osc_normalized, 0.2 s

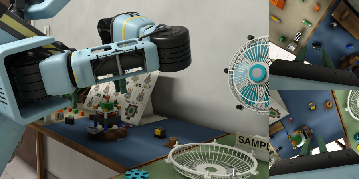R 419 -154 191, 17 -3 -98, -20 -98 0, 25. L 407 183 78, 0 1 -100, 39 -92 -1, 47. Base. Camera -249 -971 371, 66 73 -17, 75 -66 1

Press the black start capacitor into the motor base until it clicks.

[-0.026, -0.273, -0.027, 0.017, 0.065, -0.061, 0.55, 0.004, -0.053, -0.037, -0.008, 0.002, 0.012, 0.14, 0.000, 0.000, 0.000]
